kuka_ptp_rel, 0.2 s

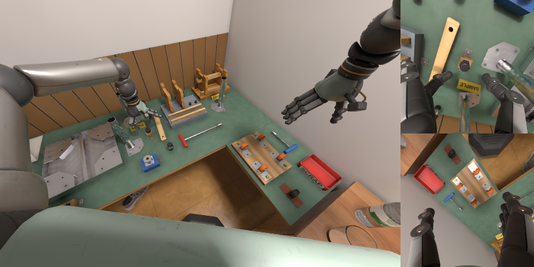R joints -26 138 36 110 -73 39 53, 479 -317 345, 0 0 -100, 0 100 0, 126, tips 0 -75 145, 23 74 147, 0 74 147, -23 74 147. L joints 102 47 -119 80 -72 11 85, 587 377 105, 0 0 -100, -79 62 1, 57, tips 0 38 145, 23 -98 134, 0 -36 146, -23 -100 132. Torso joints 699. Base. Camera 130 9 658, 61 7 -79, 11 -99 0

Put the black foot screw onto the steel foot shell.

R: PTP_REL {A1 0.06, A2 -0.05, A3 0.00, A4 0.08, A5 -0.01, A6 -0.02, A7 0.02}
L: PTP_REL {A1 -0.46, A2 -0.50, A3 -0.06, A4 -1.34, A5 0.30, A6 0.20, A7 -0.28}
L: GRIP(57.5)
